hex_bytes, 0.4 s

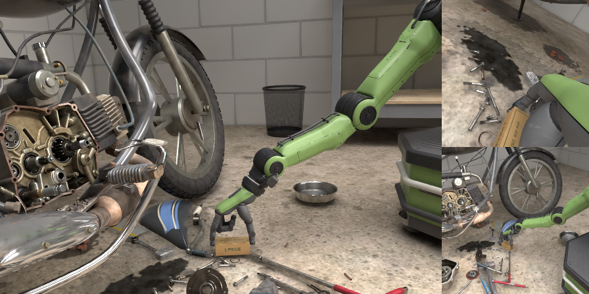R 7 477 966, 0 99 -17, -100 -1 -1, 60, tips 15 -5 124, 15 96 125, 6 44 72, -10 40 64. Camera 519, -1 23 97, 100 4 0

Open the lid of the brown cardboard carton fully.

8058007E580080080066A800800800800800800800800800800800800
